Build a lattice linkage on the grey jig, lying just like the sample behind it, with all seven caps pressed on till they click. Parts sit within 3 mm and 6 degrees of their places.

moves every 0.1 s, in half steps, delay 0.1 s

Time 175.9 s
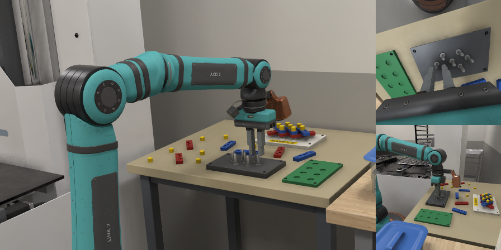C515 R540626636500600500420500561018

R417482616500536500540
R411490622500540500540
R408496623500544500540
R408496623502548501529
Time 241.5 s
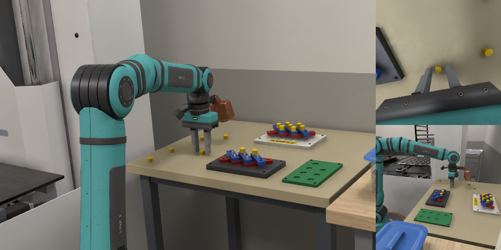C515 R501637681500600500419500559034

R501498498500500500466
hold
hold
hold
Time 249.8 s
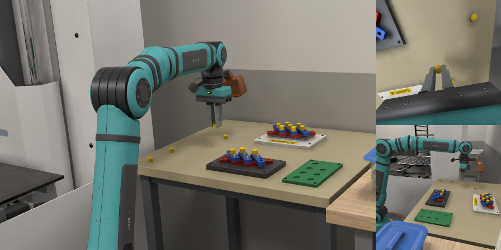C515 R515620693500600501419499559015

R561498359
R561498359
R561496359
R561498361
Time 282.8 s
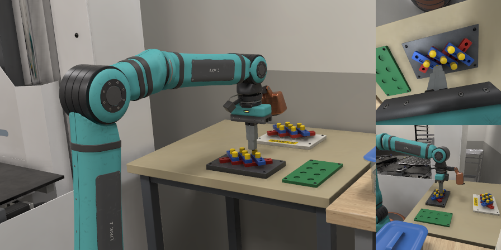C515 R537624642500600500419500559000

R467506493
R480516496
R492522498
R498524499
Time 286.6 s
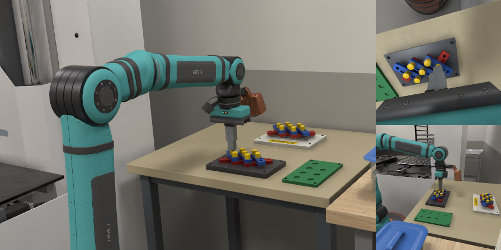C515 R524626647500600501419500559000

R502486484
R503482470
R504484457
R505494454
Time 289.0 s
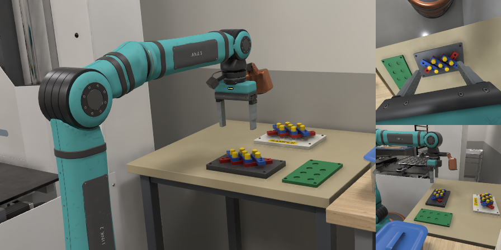C515 R528606635500600500419500559089

hold
hold
hold
hold
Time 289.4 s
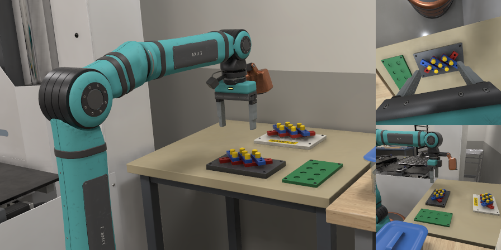C515 R528606635500600500419500559089

hold
hold
hold
hold
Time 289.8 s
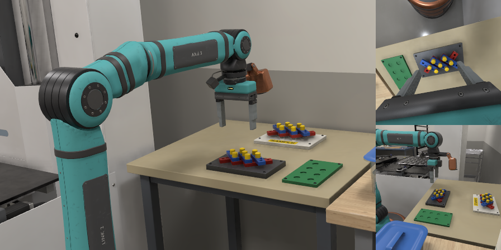C515 R528606635500600500419500559089

done
